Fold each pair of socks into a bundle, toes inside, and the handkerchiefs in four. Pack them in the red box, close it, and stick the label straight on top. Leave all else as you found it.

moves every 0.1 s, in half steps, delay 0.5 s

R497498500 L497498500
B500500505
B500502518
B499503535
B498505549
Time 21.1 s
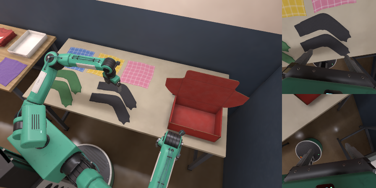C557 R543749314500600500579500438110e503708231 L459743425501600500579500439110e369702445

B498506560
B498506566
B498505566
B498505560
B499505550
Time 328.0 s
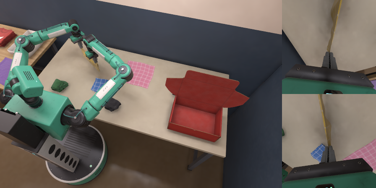C557 R415762498500600500575500566002e480715430 L377761541500600499425499434002e296714496

R448500491500516500500e467488520 L476500511500518500500
R447498492498516501500e466490521 L478498511500516500500
R447498492498518501500 L478498511501516502500
R446498491500518500500 L477498510503518500500
R446498491500518500500 L477498510502518499500
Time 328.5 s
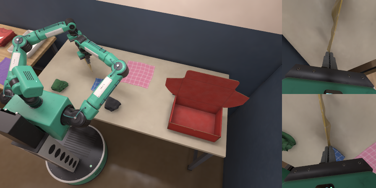C557 R400761496500600501585500553002e473712436 L370761545500600500415500447002e292714496

R445498494500518500500 L477496510502518499500
R446498495499518498500 L478498511500518500500
R445498494497516500500 L479498508501518502500
R445498494498516501500e456490518 L479498508501516502500
R445500494500518500500 L480498507503516500500
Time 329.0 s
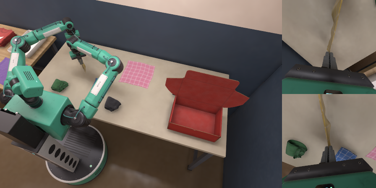C557 R386762494500600501592500538002e464709441 L364761548500600500408500462002e288716496

R444498495500518500500 L479498506502518499500
R444498495498518501500 L479498506502518499500e490500500
R445498496498518501500 L480498507500518500500
R446498495500516500500 L482498506501518502500
R445498496500516500500 L481498504503518500500
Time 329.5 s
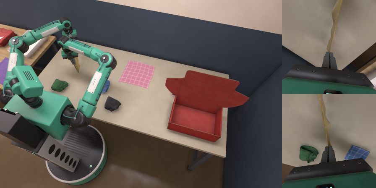C557 R371761494500600500598500522002e452706446 L359761550500600499403499477002e284717496

R442498496498518501500 L481498504503516500500
R442498496497518500500e446496511 L481498504502516499500
R445500496498516501500e444496509 L481498504502518499500
R443500498498516501500 L480498503503518500500
R443498498498518501500 L484498502503518500500
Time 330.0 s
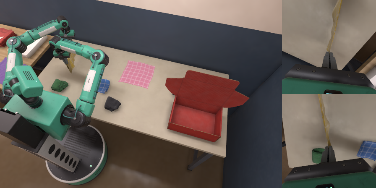C557 R356761494500600501600500506002e440704450 L353761552500600499400499495002e280717496

R442498499498518501500 L484496502502518499500
R438498501498516501500 L481496502502518499500
R436498501498516501500 L478498501503516500500
R442498499498516501500e437504502 L480498500503516500500e488498497
R453500498498516501500 L487498500502516499500
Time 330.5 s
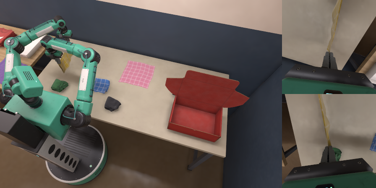C557 R341762495500600501599500489002e425702453 L347761552500600499401500511002e276718496

R474508495498510501500 L494506499502512499500
R492518493 L503516500
R504520492499500506500 L512520499502500503500
R513518488502500509500 L519518496505498506500
R522518483502498509500 L530518493506500508500
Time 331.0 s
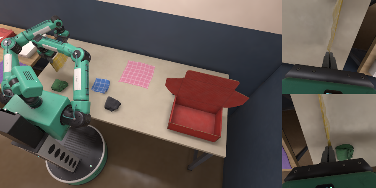C557 R325761498500600501596500473002e409703454 L341761553499600499404500527002e271719495

R528520481500498510500 L534518492506500508500
R530522483501500512500 L536522491506500511500
R530526483502500513500 L536524491507500512500
R531528482501498514500e563514500 L537528490507500512500e545500506
R534530482501498514500 L537530490507500512500
